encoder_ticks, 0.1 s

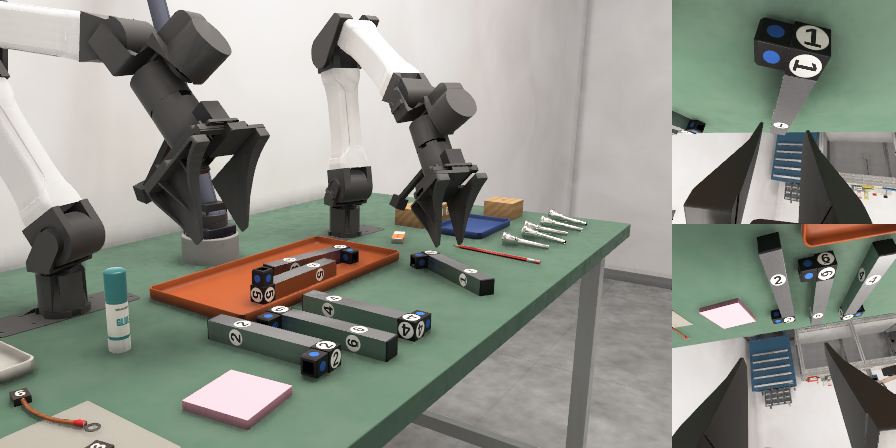R joints 22 -34 132 41 99 11, 300 -222 940, 67 10 -74, -14 99 0, 75. L joints 17 -10 134 19 84 -8, 366 190 861, 55 -29 -79, 46 89 0, 39. Camera 868 -680 1103, -63 74 -22, 76 65 1
2304,1661,3546,2514,3180,2168,75,2247,1929,3568,2267,2999,1958,39

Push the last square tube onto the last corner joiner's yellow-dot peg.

2304,1661,3546,2514,3180,2168,75,2234,1862,3537,2358,2986,1951,46
